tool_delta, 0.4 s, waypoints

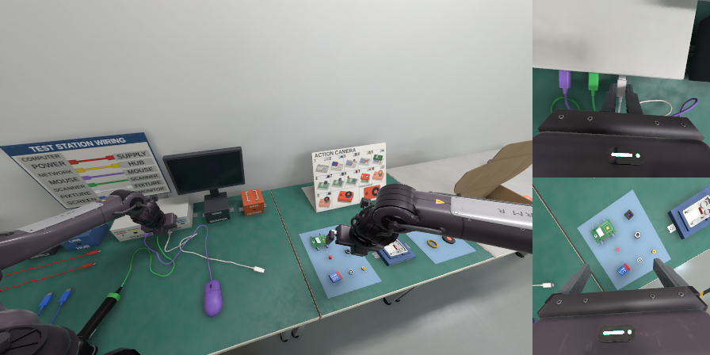R 262 530 308, 8 94 33, 98 0 -22, 110. L -417 658 451, -8 94 33, 97 -1 25, 15. Base. Camera 709, 0 63 77, 100 0 0

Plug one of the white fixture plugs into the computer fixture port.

R500500500 L515501504500501500485 B500500500
